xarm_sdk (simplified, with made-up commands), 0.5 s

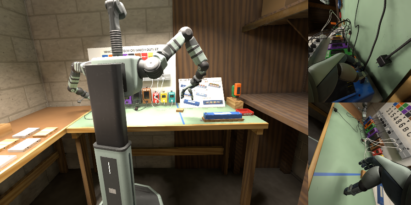R 331 -378 176, 0 0 -100, 43 90 0, 76, tips 13 -5 104, 18 83 105, 3 84 105, -10 84 102. L 431 517 68, 57 15 -81, -26 97 0, 3, tips 13 -32 105, 20 -46 106, 5 -49 106, -8 -34 56. Base. Camera -803 -498 447, 92 30 -25, 30 -95 -5
right.set_servo_cartesian([331.5, -377.8, 175.8, 179.9, -0.2, 154.7])
right.set_gripper_position(803)
right.move_thumb(12.5, -5.0, 104.4)
right.move_index(17.6, 83.3, 105.5)
right.move_middle(3.3, 84.1, 105.2)
right.move_ring(-10.5, 83.9, 102.1)
left.set_servo_cartesian([430.6, 516.9, 68.5, 179.9, 36.4, -165.1])
left.set_gripper_position(32)
left.move_thumb(12.7, -32.0, 104.6)
left.move_index(20.3, -45.9, 105.7)
left.move_middle(5.4, -49.3, 105.6)
left.move_ring(-8.0, -34.1, 55.6)
base.move(0.0, 0.0, 0.0)

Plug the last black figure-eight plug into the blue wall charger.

right.set_servo_cartesian([331.2, -377.6, 176.0, 179.9, -0.2, 154.8])
right.move_thumb(12.6, -5.0, 104.4)
right.move_index(17.6, 83.3, 105.4)
right.move_middle(3.3, 83.9, 105.2)
right.move_ring(-10.4, 83.8, 102.1)
left.set_servo_cartesian([441.4, 518.3, 69.7, 180.0, 36.4, -165.1])
left.set_gripper_position(0)
left.move_thumb(15.5, -58.2, 93.5)
left.move_index(16.3, -30.3, 99.9)
left.move_middle(4.4, -36.8, 99.6)
left.move_ring(-8.0, -34.1, 53.6)
base.move(-0.1, 0.0, 0.0)
